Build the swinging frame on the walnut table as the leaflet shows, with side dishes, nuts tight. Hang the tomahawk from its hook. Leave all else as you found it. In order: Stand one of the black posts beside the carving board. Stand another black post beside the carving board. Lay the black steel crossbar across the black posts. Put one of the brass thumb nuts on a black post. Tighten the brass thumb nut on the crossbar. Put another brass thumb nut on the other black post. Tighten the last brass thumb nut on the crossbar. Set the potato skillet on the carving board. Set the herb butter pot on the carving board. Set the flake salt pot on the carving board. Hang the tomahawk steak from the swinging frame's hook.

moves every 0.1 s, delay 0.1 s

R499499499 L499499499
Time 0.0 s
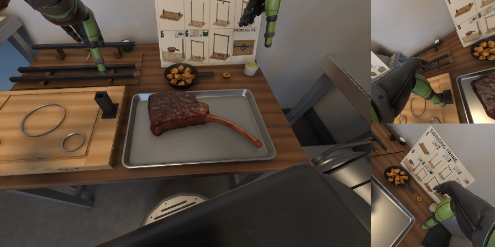C556 R547555362500600499467501594096t515488623i521606624m504606625r487607622l472604602e610509286 L446557341501600500534500406096t515512623i521394624m504394625r487393622l472396602e393531276 E480556

R499497499 L499498499
R500493499e500495500 L500494499e500495500
R500488499e501490500 L500489499e500489500
R500484499e501485500 L500483499e500484500
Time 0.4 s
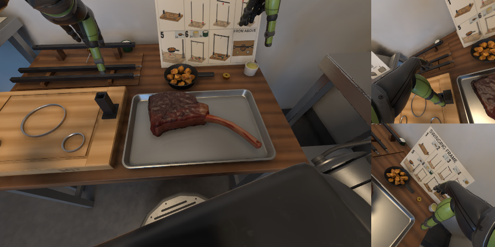C556 R547554362500600499467501594096t515488623i521606624m504606625r487607622l472604602e610509286 L446557341501600500534500406096t515512623i521394624m504394625r487393622l472396602e393531276 E480556

R499480498e500481500 L499480498e500481500
R499476498e500478499 L499476498e500478500
R499471499e499477499 L499472499e501476500
R500474499e499479500 L499474499e501478500
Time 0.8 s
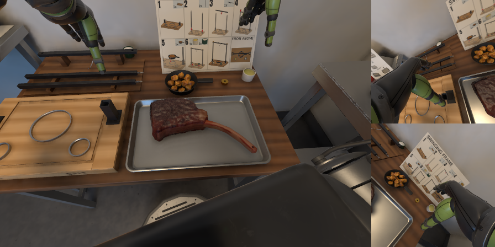C556 R547553362500600499467501594096t515488623i521606624m504606625r487607622l472604602e610508285 L446556341501600500534500406096t515512623i521394624m504394625r487393622l472396602e394530276 E480556

R500478499e500480500 L500478499e501480500
R499481499e500481500 L500481499e500481500
R499481499e500481500 L500481499e500482500
R499481498e501482500 L499481498e500482500
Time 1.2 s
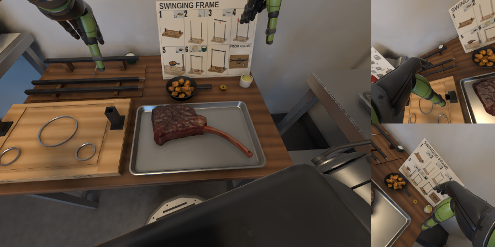C556 R547553362500600499467501594096t515488623i521606624m504606625r487607622l472604602e609508285 L446555341501600500534500406096t515512623i521394624m504394625r487393622l472396602e394530276 E480556

R499478498e501481500 L499479498e500481500
R499478498e500480500 L499479498e500480500
R500480499e500480500 L499480499e500480500
R500479499e500480500 L499479499e500480500
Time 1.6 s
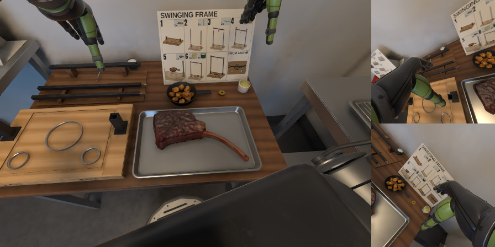C556 R547553362500600499467501594096t515488623i521606624m504606625r487607622l472604602e610508285 L446555341501600500534500406096t515512623i521394624m504394625r487393622l472396602e394530276 E480556

R499478499e500480500 L500479499e500480500
R499479498e500481500 L500480498e500481500
R499481498e500481500 L499481498e500481500
R499479498e500481500 L499479499e500481500
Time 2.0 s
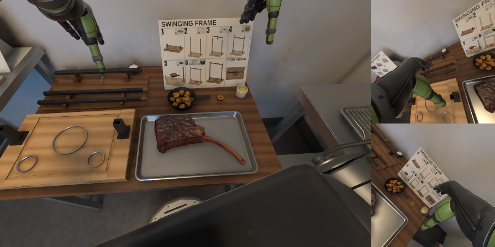C556 R547553362500600499467501594096t515488623i521606624m504606625r487607622l472604602e610508285 L446555341501600500534500406096t515512623i521394624m504394625r487393622l472396602e394530276 E480556

R499479499e500481501 L499480499e500481501
R500480499e500480501 L500480498e500481501
R500479499e500479500 L500479498e500480500
R499478498e500480500 L499478499e500479500
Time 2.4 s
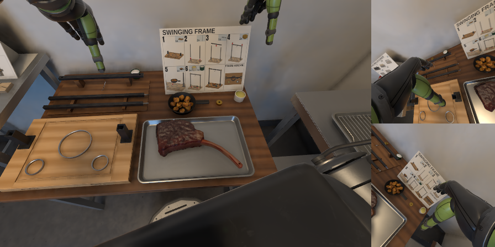C556 R547553362500600499467501594096t515488623i521606624m504606625r487607622l472604602e610508285 L446555341501600500534500406096t515512623i521394624m504394625r487393622l472396602e394530276 E480556

R499478498e500480501 L499478499e500479500
R499478498e500479501 L499479498e500480500
R500479499e500479501 L500480498e500480500
R500483499e501480501 L499483498e499481500
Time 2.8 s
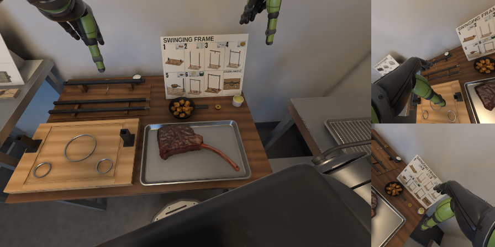C556 R547553362500600499467501594096t515488623i521606624m504606625r487607622l472604602e610508285 L446556341501600500534500406096t515512623i521394624m504394625r487393622l472396602e394530276 E480556

R499487498e501485501 L499487499e499486500
R499492498e500492501 L499493499e500493500
hold
hold
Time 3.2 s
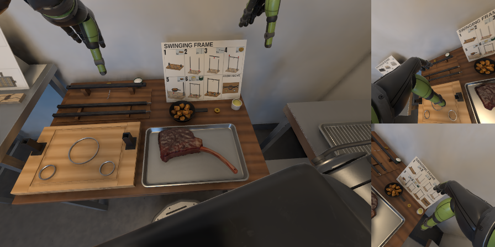C556 R547555362500600499467501594096t515488623i521606624m504606625r487607622l472604602e610509285 L446558341501600500534500406096t515512623i521394624m504394625r487393622l472396602e393531275 E480556

L500497498
hold
hold
E507495
E528481
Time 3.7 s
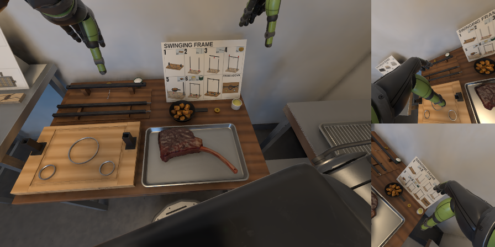C556 R547555362500600499467501594096t515488623i521606624m504606625r487607622l472604602e610509285 L447557341501600500534500406096t515512623i521394624m504394625r487393622l472396602e393531276 E480556

E555463
E574451
E571453
E548469
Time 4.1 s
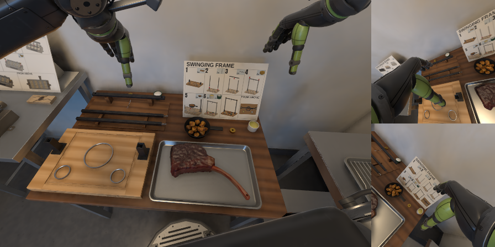C548 R575557346500600499489501599096t515488623i521606624m504606625r487607622l472604602e619511257 L472560348501600500512500401096t515512623i521394624m504394625r487393622l472396602e406534296 E493548

hold
hold
hold
hold
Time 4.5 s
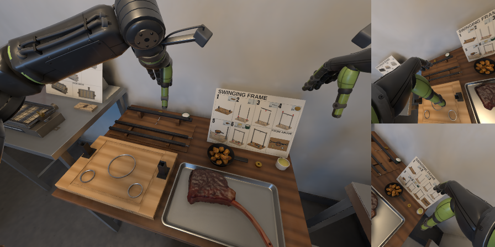C543 R588559335500600499501501600096t515488623i521606624m504606625r487607622l472604602e621513241 L486561349501600500500500400096t515512623i521394624m504394625r487393622l472396602e414535306 E500543

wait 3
Lr500502501
Li501500500m501500500r500525500l501510505
Li502500500m502500500r501555484l504540505
Li502500500r502559458l507562483
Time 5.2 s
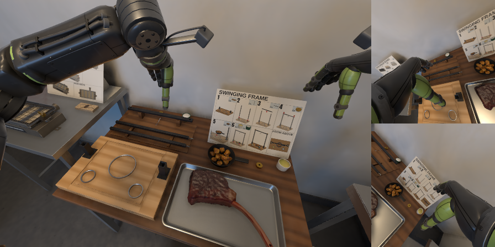C543 R588559335500600499501501600096t515488623i521606624m504606625r487607622l472604602e621513241 L486561349501600500500500400096t515512623i522395624m505394625r488422620l473411609e414535306 E500543

Lr502538446l506552457
Lr501512463l503524456
Lr501501485l500502474
Lr500499497l500499494
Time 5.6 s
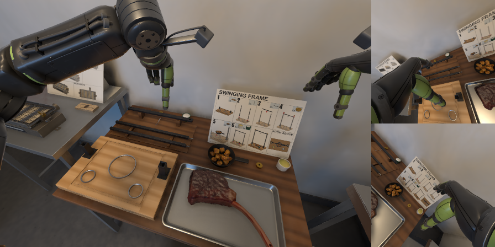C543 R588559335500600499501501600096t515488623i521606624m504606625r487607622l472604602e621513241 L486561349501600500500500400096t515512623i523394624m506394625r490460568l478462563e414535306 E500543

Lr500500498l501500498 B500501499
Ll501500498 B502508493
B505521481
B508535469
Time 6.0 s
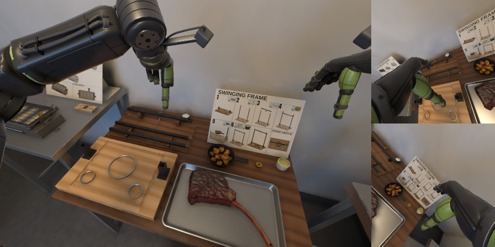C543 R587559335499600499501501600096t515488623i521606624m504606625r487607622l472604602e618513242 L486561350500600500500500400096t515512623i523394624m506394625r490460566l479461561e412535307 E500543

B511546459
B514554453
B515557450
B514556450
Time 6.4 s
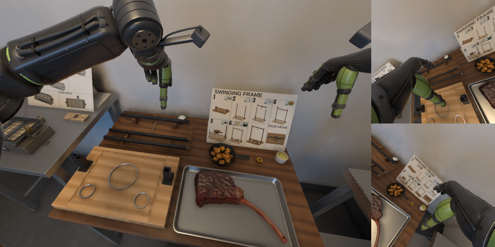C543 R587558335500600499501501600096t515488623i521606624m504606625r487607622l472604602e621512242 L486561350501600500500500400096t515512623i523394624m506394625r490460566l479461560e414535306 E500543

B513551454
B511542462
B508530473
B504517485
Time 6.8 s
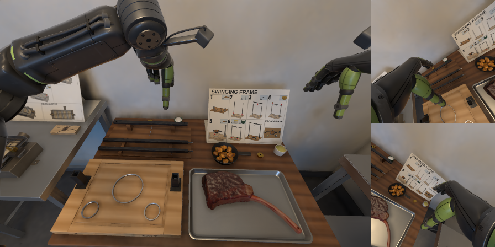C543 R589558335500600499501501600096t515488623i521606624m504606625r487607622l472604602e623513241 L487561349501600500500500400096t515512623i523394624m506394625r490460566l479461560e416535306 E500543

hold
hold
hold
hold
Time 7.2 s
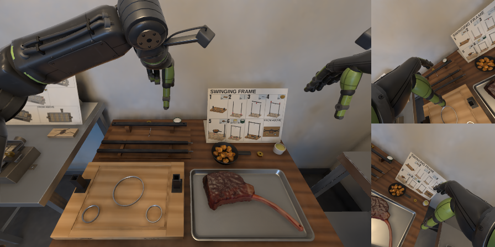C543 R588559334499600499501501600096t515488623i521606624m504606625r487607622l472604602e621513241 L487561349500600500500500400096t515512623i523394624m506394625r490460566l479461560e414535306 E500543

hold
hold
hold
hold
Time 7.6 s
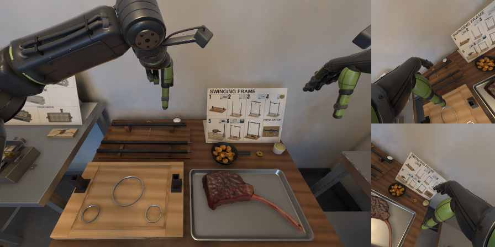C543 R588559335500600499501501600096t515488623i521606624m504606625r487607622l472604602e621513241 L486561349501600500500500400096t515512623i523394624m506394625r490460566l479461560e415535306 E500543

hold
hold
R511511486499502499500 L490519503t500489501i501515501m500512500
R522522474498505499500 L480538508t500488501
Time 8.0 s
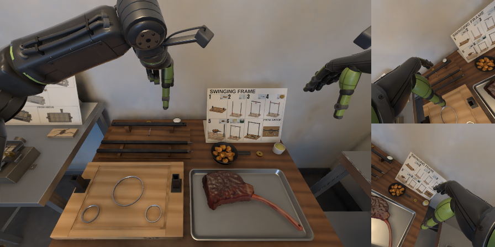C543 R590561333500600498502502600096t515488623i521606624m504606625r487607622l472604602e622515239 L485564350501600500500500400096t515510624i523398625m506397625r490460566l479461560e413537306 E500543

R529526470497505499500 L477547510t500486501i500513500m500512500
R533525472496505498500e516539478 L478545511t500488500i500511500m500512500
R536523475495504497500e510530477 L478545512t500488500i500512500m500512500
R538520476495502497500e501509474 L478545512t500488500i500512500m500512500
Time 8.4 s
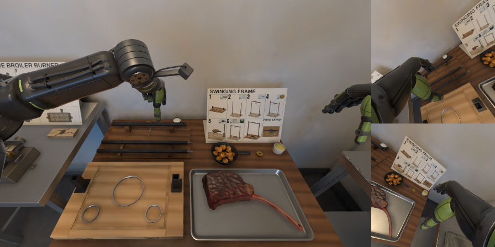C543 R604572321502600493509506599096t515488623i521606624m504606625r487607622l472604602e629531229 L476584356500600500500500400062t515492624i524417626m506414625r490460566l479461560e404549304 E500543

R538518473496501498500 L477546511t500489500i500506500m500512500
R537515469497501498500 L477545511t500491500i500505500m500505500e486520490
R533515465 L477545511t500498500i500504500m500505500
R530516462 L478545512t500497500m500503500
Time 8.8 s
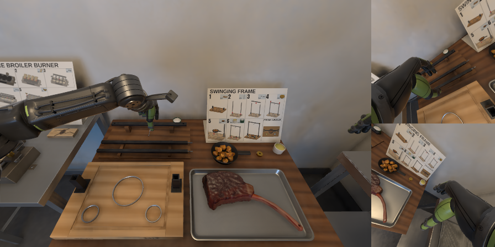C543 R620579308503599489511511599096t515488623i521606624m504606625r487607622l472604602e625527214 L467604361500600500500500400042t515482625i524425625m506424625r490460566l479461560e398558300 E500543

R527517460501500500500 L479545512t500497499m500503499l500500499
R525518459 L479545512500501500500t501488498i499506499m500506498r500500498l500500498
R523519459502500501500 L478545512t500497500i500502500m500502500r501500500l500500499e495516493
R522521459503500501500 L478545512t500502501i500499500m500499501r500500501
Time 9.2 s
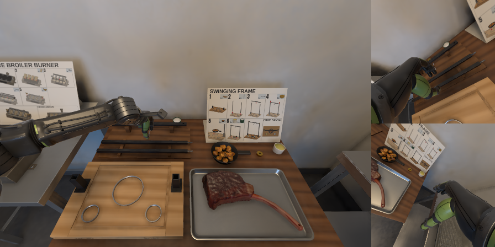C543 R631587291503600491510508599096t515488623i521606624m504606625r487607622l472604602e618527197 L458624367500600499499499400030t516474623i523430625m506429624r490460565l479461559e395567297 E500543

R522522459504500501500 L478544512r500500501l500500501
R522522459504500502500 L478545511
R522522460503500502500 L479543511i500499500
R521522463503500501500 L481539511
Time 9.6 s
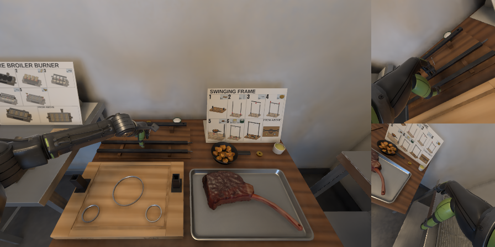C543 R641598275500600497510503599096t515488623i521606624m504606625r487607622l472604602e611534184 L449644372500600499499499400037t515479625i524427625m506427625r490460566l478461560e396575295 E500543

R513514477 L485530509
R504504492 L490519506
R499499499500500500500 L495509503e502501501
hold
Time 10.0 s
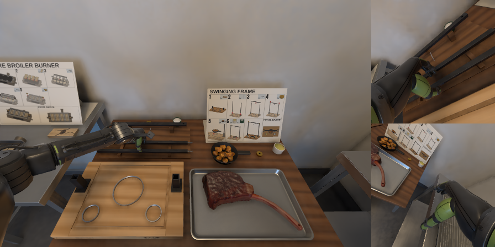C543 R644602269499600500510501599096t515488623i521606624m504606625r487607622l472604602e609538180 L444653375500600500499500400038t515479625i524427625m506427625r490460566l478461560e398579295 E500543

hold
hold
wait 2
R499498500 L498499500
R498497499 L498498499
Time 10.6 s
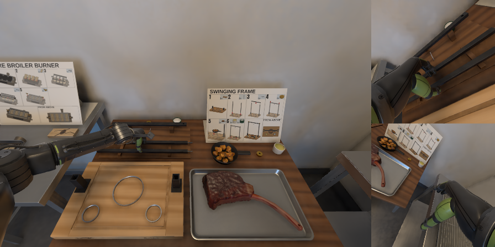C543 R644602269499600500511501599096t515488623i521606624m504606625r487607622l472604602e609538180 L444653375500600500499500400038t515479625i524427625m506427625r490460566l478461560e398579295 E500543

R498497499
hold
hold
hold
L499509501
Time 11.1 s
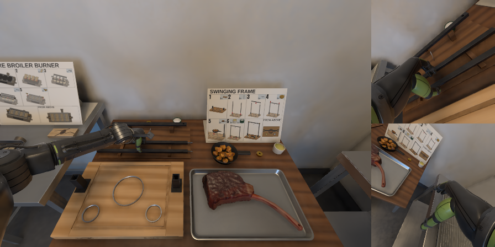C543 R644601269499600499511501599096t515488623i521606624m504606625r487607622l472604602e609538180 L444653375500600500499500400038t515479625i524427625m506427625r490460566l478461560e397579295 E500543

L498518502501500500500
L498522501
L499519500
L500516500
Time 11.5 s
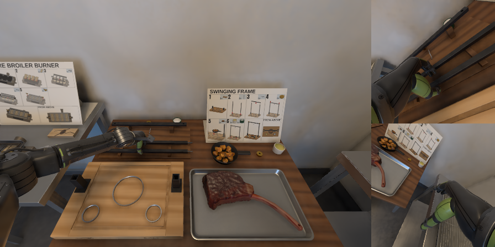C543 R644601269499600499511501599096t515488623i521606624m504606625r487607622l472604602e609538180 L444660376500600500499500400038t515479625i524427625m506427625r490460566l478461560e400583295 E500543

L500512500
L498506499
hold
hold
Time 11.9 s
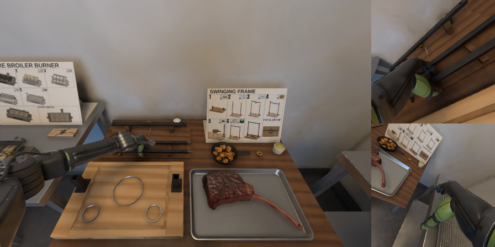C543 R644601269499600500511501599096t515488623i521606624m504606625r487607622l472604602e609538180 L444665376500600501499501400038t515479625i524427625m506427625r490460566l478461560e401585295 E500543

hold
Lt500487500i500512500m500512500
hold
Lt500487500i500513500m500513500
Lt500496499i500502499m500502499
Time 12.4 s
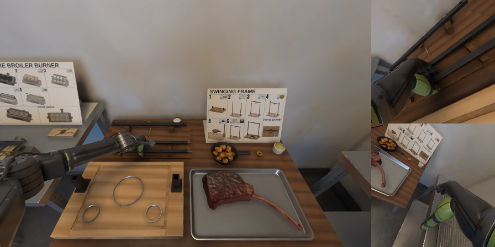C543 R644601269499600500511501599096t515488623i521606624m504606625r487607622l472604602e609538180 L444665376500600501499501400017t515469625i524437626m506437626r490460566l478461560e401585295 E500543

Lt501490497i499503499m500503498r500500498l501499498
Lt502482493i498507497m500506496r500500497
Lt502479492i498510497m500509496r500500497l501500497
L500499500m500509496r500500497l501500497
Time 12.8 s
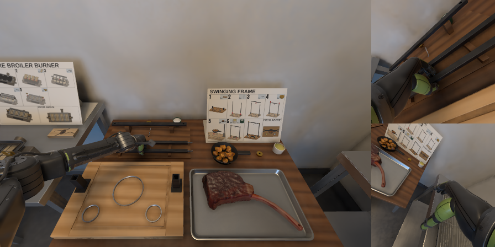C543 R644601269499600499511501599096t515488623i521606624m504606625r487607622l472604602e609538180 L444665376500600501499501400011t516465624i523439625m506439625r490460564l479460557e401585295 E500543

Li499511496m499511495r500500497
Lm499511496r500500497l500500498
Lr500500497l500500498
Lt502480492m500510496l500500498
Lr500499497l500499498
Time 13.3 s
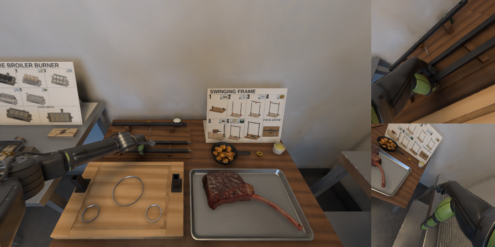C543 R644601269499600499511501599096t515488623i521606624m504606625r487607622l472604602e609538180 L444665376500600501499501400011t515465624i524440625m506440625r490460560l479460554e401585295 E500543

L500490499
L501473498500500499500
L504457496500500496500r500499499l500499499e484478498
L510450490500500491500e480477494
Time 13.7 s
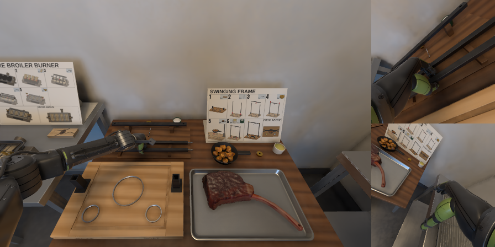C543 R644601269499600499511501599096t515488623i521606624m504606625r487607622l472604602e609538180 L444658375501600501499501400011t516465624i524440625m506440625r490459557l479459552e398580294 E500543

L516450485501500486500e478481489
L520453481501500482500r499499499l500499499
L521456480501500480500
L521458479500500480500
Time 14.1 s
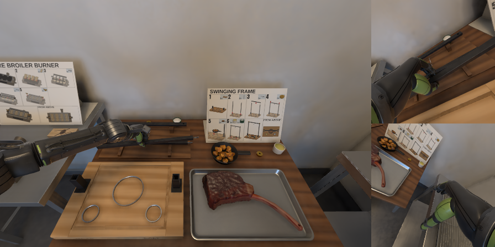C543 R644601269499600499511501599096t515488623i521606624m504606625r487607622l472604602e609538180 L453638369522598502499502400011t516465624i524440625m506440625r490458556l478458551e388574289 E500543

L520458478500500480500
L518458477500500480500
L516459476500500480500e484491482
L515460475500500480500e485491482
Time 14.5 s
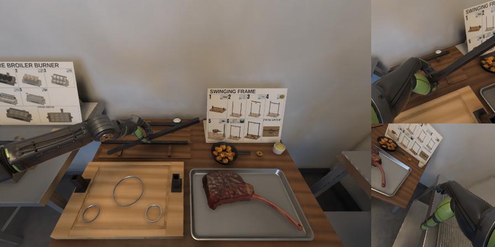C543 R644601269499600499511501599096t515488623i521606624m504606625r487607622l472604602e609538180 L463618358552585503500503400011t516465624i524440625m506440625r490458556l478458551e381571281 E500543

L515459475500500480500e486492482
L515460475500501480500
L515461476500501480500
L515463476499500480500
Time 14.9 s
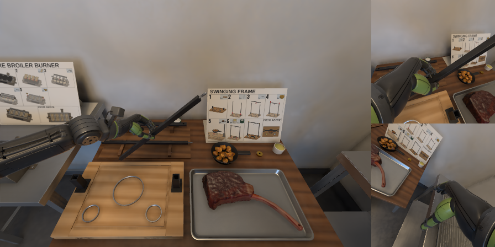C543 R644601269499600500510501599096t515488623i521606624m504606625r487607622l472604602e609538180 L470603349572569503501503400011t515465624i524440625m506440625r490458556l478458551e376569274 E500543

L516466477499500480500
L516468478500500480500
L516471480499501480500
L516474481499501480500
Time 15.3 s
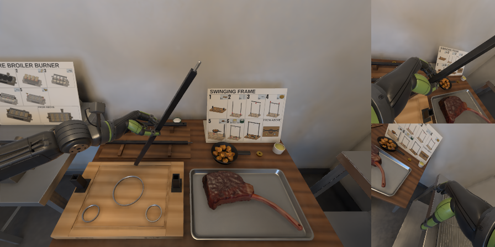C543 R644601269499600500511501599096t515488623i521606624m504606625r487607622l472604602e609538180 L478588340589545503502502400011t515465624i524440625m506440625r490458556l478458551e374571269 E500543

L515477482500500480500
L515480483500500480500
L515485484499501481500
L514492484499501480500
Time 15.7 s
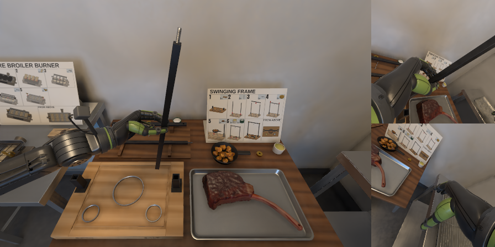C543 R644601269499600500511500599096t515488623i521606624m504606625r487607622l472604602e609538180 L485577332598518502501501400011t515465624i524440625m506440625r490458556l478458551e376582265 E500543

L510502488500500484500
L504512494500500492500
L500513499
L499507501
